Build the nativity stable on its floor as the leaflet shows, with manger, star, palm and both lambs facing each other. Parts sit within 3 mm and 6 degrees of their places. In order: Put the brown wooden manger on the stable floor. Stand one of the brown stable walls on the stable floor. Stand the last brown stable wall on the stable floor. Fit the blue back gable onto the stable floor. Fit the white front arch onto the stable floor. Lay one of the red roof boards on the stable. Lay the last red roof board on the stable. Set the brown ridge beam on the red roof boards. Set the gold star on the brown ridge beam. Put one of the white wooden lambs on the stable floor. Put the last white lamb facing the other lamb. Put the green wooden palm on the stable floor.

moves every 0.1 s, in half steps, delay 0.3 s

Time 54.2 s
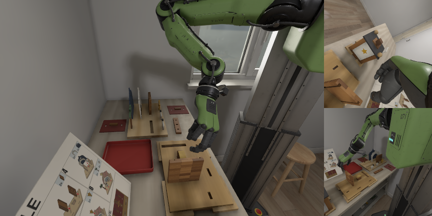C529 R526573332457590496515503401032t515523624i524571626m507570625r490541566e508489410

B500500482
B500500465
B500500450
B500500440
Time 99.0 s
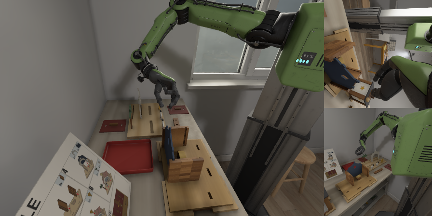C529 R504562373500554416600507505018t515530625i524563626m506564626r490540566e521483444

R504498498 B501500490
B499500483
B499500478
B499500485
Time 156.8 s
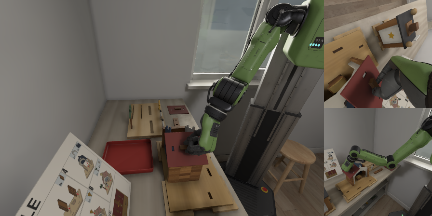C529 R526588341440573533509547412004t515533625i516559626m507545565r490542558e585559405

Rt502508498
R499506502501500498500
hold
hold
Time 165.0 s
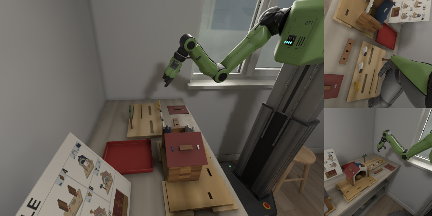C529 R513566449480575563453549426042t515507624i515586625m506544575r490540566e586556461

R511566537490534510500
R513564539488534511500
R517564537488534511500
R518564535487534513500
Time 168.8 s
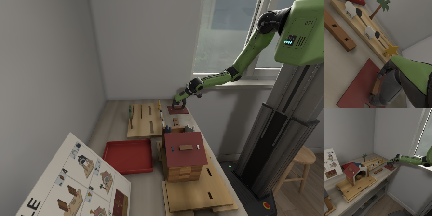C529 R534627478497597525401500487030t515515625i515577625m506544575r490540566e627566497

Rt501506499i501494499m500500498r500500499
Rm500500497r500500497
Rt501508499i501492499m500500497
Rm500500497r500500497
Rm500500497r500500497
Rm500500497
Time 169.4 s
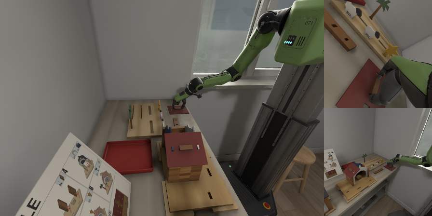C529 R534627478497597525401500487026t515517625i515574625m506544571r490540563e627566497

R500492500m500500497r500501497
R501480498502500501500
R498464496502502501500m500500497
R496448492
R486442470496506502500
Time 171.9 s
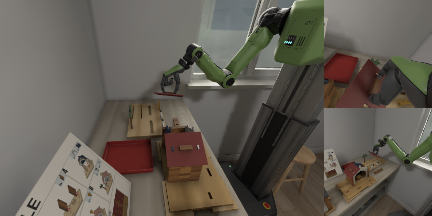C529 R512571422496597475401500515027t515517625i515574626m507544565r490541559e596563457

B500500552
R499498494 B500500560
B500500561
B500500556
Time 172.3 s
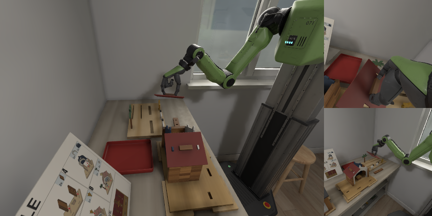C529 R513571411498597475400500508027t515517625i515574626m507544565r490541559e594563450

R502500501 B500500544
R502500501500500500500 B500500526
R500500503
hold
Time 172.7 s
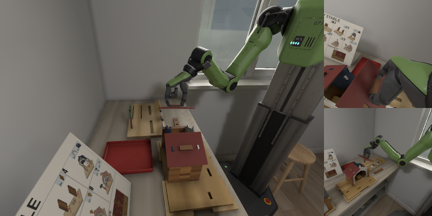C529 R519571383503597475400500491027t515517625i515574626m507544565r490541559e591563437

hold
hold
hold
hold
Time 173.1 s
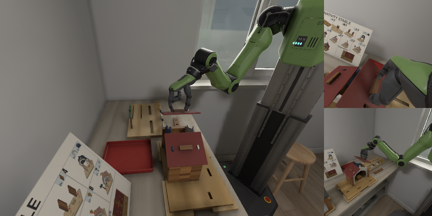C529 R520571379503597475401500488027t515517625i515574626m507544565r490541559e591563436

R500508500e500508500
R500522500e500524500
R500538500e500538500
R500546500e502544501
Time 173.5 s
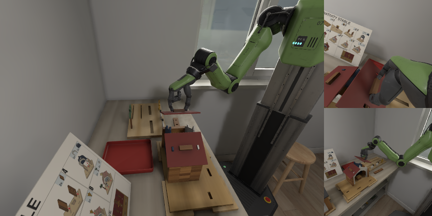C529 R520571379503597475401500488027t515517625i515574626m507544565r490541559e591564436

R500544500e502542501
R500534500e498538499
R502516501e497522497
hold
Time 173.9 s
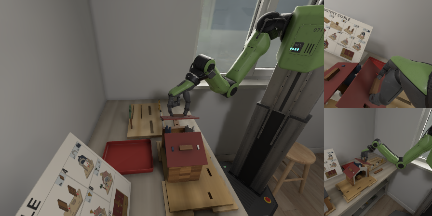C529 R520580379503597475401500488027t515517625i515574626m507544565r490541559e591572436

R500498500
hold
hold
R498510499
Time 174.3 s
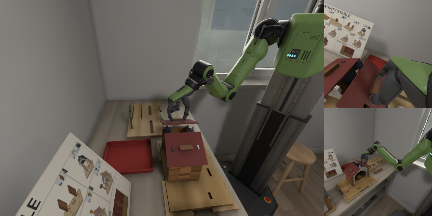C529 R520583379503597475401500488027t515517625i515574626m507544565r490541559e591575436

R500520497497500500500
R501520496
R501512496497500500500
R501508496
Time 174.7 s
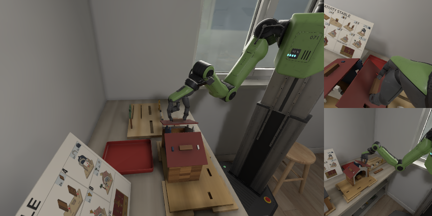C529 R520584379503597475401500488027t515517625i515574626m507544565r490541559e592576436

R501508496
R501508496497500500500
R501506496
hold
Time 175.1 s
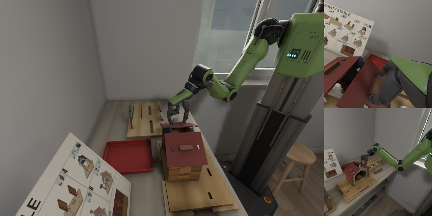C529 R520587378503596473401500488027t515517625i515574626m507544565r490541559e593576436

hold
Rt500505499i500495499r500501499
Rt500502500i500498500r500501500
Rt500499500i500501500r500499500
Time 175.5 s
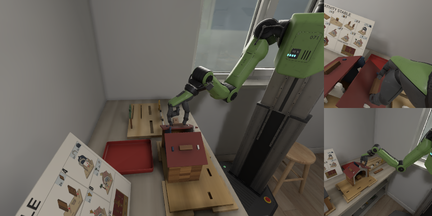C529 R520588378503596472401499488027t515517624i515574625m507544565r490541558e594577436

Rt500498500i500502500r500499501
Rt500497500i500503500
Rt500496500i500504500
Rt500495500i500507500m500500504r500500503
Rm500500506r500499505
Rm500500506r500499505
Rm500500505r500500504
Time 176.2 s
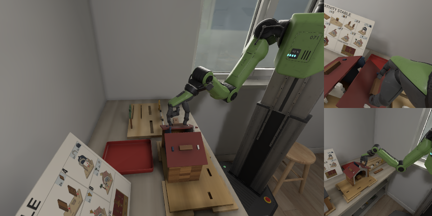C529 R520588378503596472401499488033t514513625i515579626m507544565r490541559e594577436

hold
Rr500500501
Rm500500501
hold
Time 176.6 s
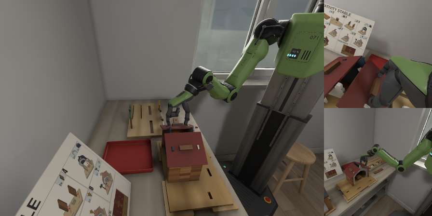C529 R520588378503596472401499488038t514510624i515583626m507543573r490540565e594577436

hold
R500488500t500502500i500498500
R502474501t501507500i501494500m500500498r500500498
R501460506503502500500t500502500i500498500m499500500r500500501
R499458517506502499500i500501500m500500501r500500501
R499486548510508498500t500498500
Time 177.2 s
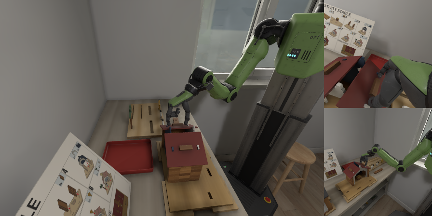C529 R520587378503596472401499488037t515511624i515582626m507543574r490540566e593576436

R500518580515512497500
R500534598518514497500
R503534601520514498500
R506530600520514498500
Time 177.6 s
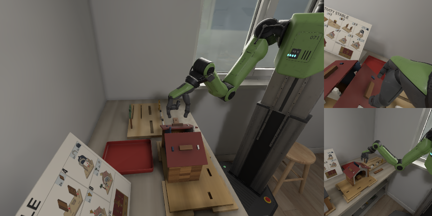C529 R520582385503597477400501492035t515512625i515581626m506543574r490540566e590576441

R509526600521514499500
R512522603521514499500
R515516602520514501500
R516512604523512500500
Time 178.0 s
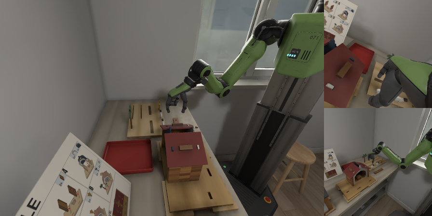C529 R521589407502600491400502503035t515512625i515582626m507543575r490540566e591577458

R518506602524512502500
R521500602524512502500
R523494601527510501500
R525488600529508503500
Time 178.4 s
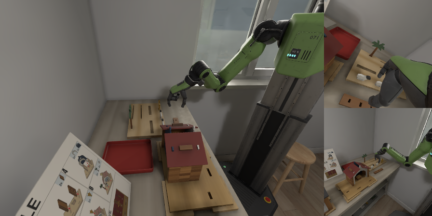C529 R524592430501600507401500513035t515512625i515582626m507543575r490540566e593574477

R526480598530508504500
R528472595532506505500
R529470585530504504500
R520480552519504502500
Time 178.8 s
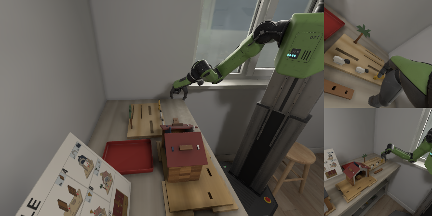C529 R529590452500596527402494520035t515512625i515582626m507543575r490540566e594565496

R506492518507502501500
hold
R498500499
B500500502
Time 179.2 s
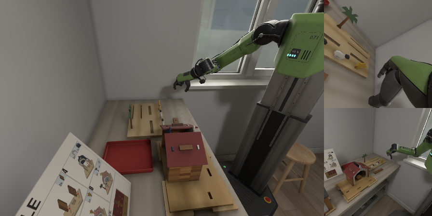C529 R534585467498590543403488521035t515512625i515582626m507543575r490540566e593555506

B500500510
B500500527
B500500544
B500500557
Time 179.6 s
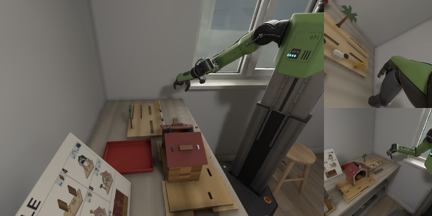C529 R533585467498590543403488521035t515512625i515582626m507543575r490540566e593555505

R498498496 B500500562
R500498497 B500500559
B500500550
B500500536
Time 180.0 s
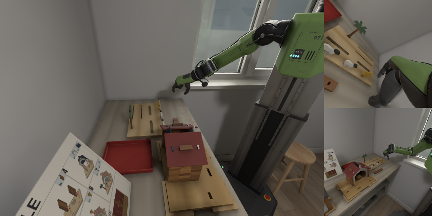C529 R529585447492590542401488507035t515512625i515582626m507543575r490540566e582556492

R502500501 B500500518
hold
R502502504
hold
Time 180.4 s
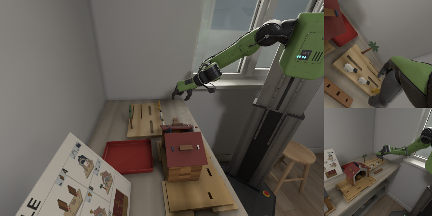C529 R528585428486590541401488494035t515512625i515582626m507543575r490540566e575556482

hold
R500498497
hold
hold
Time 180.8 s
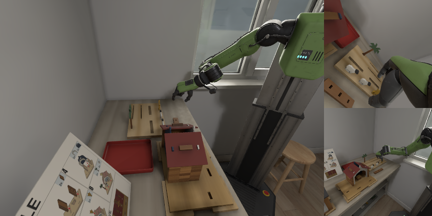C529 R528586429486590541401488494035t515512625i515582626m507543575r490540566e575555482

hold
R500496500
R500486500e500486500
R500472500e500472500
R500468500e502466501
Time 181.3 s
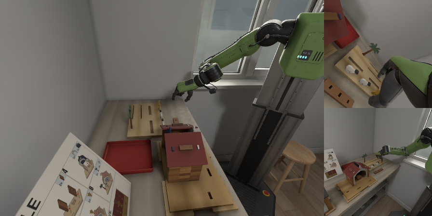C529 R528585429486590541401488494035t515512625i515582626m507543575r490540566e575556482

R502478501e502476501
hold
R500498500
hold
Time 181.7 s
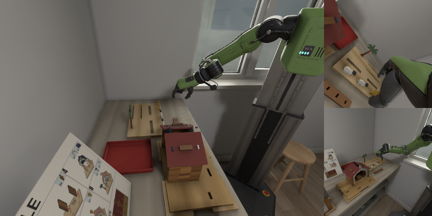C529 R528580428486590541401488494035t515512625i515582626m507543575r490540566e575550482

hold
hold
R504540495486498501500t500502500i500499500
R508582493470496502500t500506500i500494500m500500498r500500498
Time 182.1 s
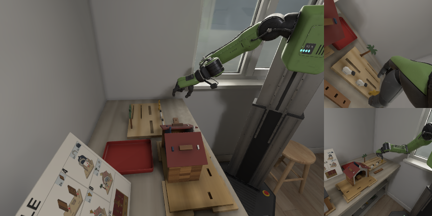C529 R528579428486590541401488494035t515512625i515582626m507543575r490540566e575549482

R512596502463496501500t500502500i500497500m499500500r500501500
R514590509462498500500t500504500i500496500m500500499r500500499
R513582513461498497500t500499500i500501500m500500501r500500501
R508570512461498494500
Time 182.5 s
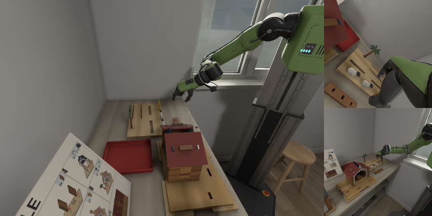C529 R529590427485595528401486494030t515515625i515578626m506544574r490540565e580548489

R500558510462498493500
R492548509464498491500
R489538507463496488500
R488530506464494487500
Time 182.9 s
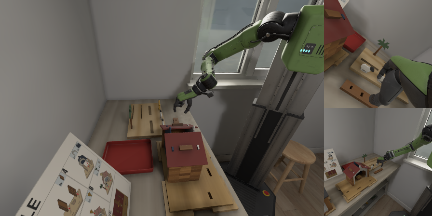C529 R531607429488599500401488496031t515515625i515578626m506543574r490540566e582539499

R489524504466494485500
R490518502469496485500
R494508501480498489500
hold
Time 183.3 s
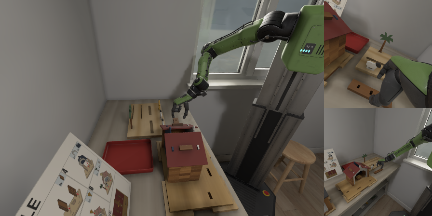C529 R529615429497597474400496495031t515515625i515579626m506543574r490540566e578530502

hold
hold
R500500500
R499514502497500500500
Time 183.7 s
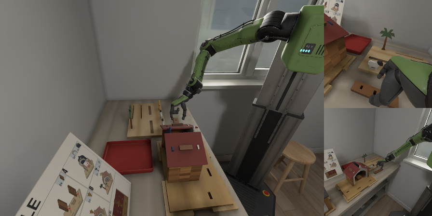C529 R528617429503593462400501494031t515515625i515579626m506543574r490540566e577528502

R500536503492500501500
R503546503492500501500
R502538501493500502500
R500528500496500502500
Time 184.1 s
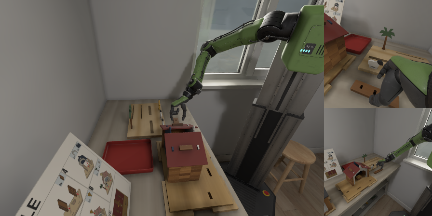C529 R528620430503592460400501494031t515515625i515579626m506543574r490540566e581533502

R501522498497500500500
R501516498
hold
R500500500500500500500
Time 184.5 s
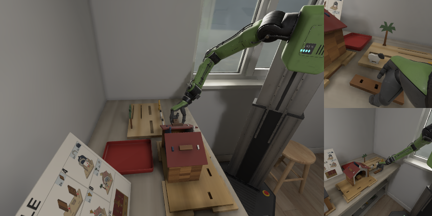C529 R528627430502590457400500494031t515515625i515579626m506543574r490540566e588542501

hold
hold
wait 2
R497500500
hold
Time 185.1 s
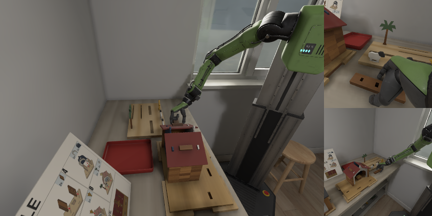C529 R528628430502590456400500494031t515515625i515579626m506543574r490540566e588543500

hold
R500498500
hold
Rt500504500i500496500
Rt500505500i500495500
Rt500505500i500495500
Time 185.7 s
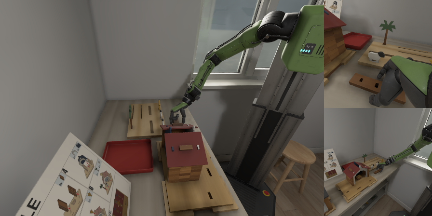C529 R528628430502590456400499494031t515515625i515579626m506543574r490540566e588542500

Rt500505500i500494500
Rt500504500i500494500
Rt500505500i500494500
Rt500505500i500494500
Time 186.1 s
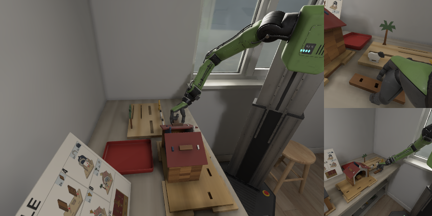C529 R528628430502590456400500494024t515520625i515573626m506543574r490540566e588542500

Rt500505500i500494500
Rt500503499i500496499m500500499
Rt500506498i501493498m500500497r500500497
hold
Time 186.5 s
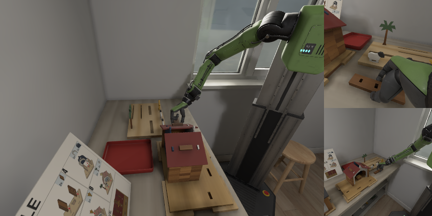C529 R528628430502590456400500494017t515524625i515568626m506543574r490540566e588542500

Rt501509498i501492498m500500497r500500497
Rm500500497r500500497
hold
Rm500500497r500500497
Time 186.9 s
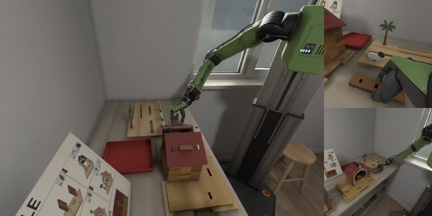C529 R528628430502590456400500494016t515524624i515567626m506544571r490540563e588542500

R501498498
R501486498
R498472499504500498500m500500498r500501499
R496456499507498501500
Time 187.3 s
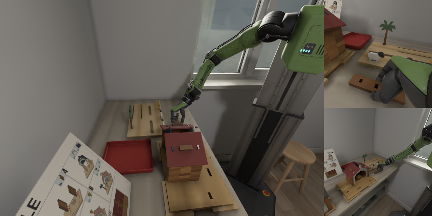C529 R528627430502590456400500494016t515524624i515567626m506544568r490540560e588542500

R488448498508492499500
R476454498504480501500
R464466499499470504500
R459472500496464505500
